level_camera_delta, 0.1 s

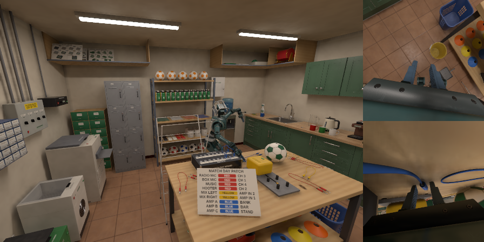R 694 847 1566, 55 69 -47, 66 -1 75, 32. L 1045 623 2500, 38 90 -21, -48 0 -88, 32. Base. Camera 862, 0 23 97, 100 1 0

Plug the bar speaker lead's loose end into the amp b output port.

R500503500500500500468 L500500499 B500500500
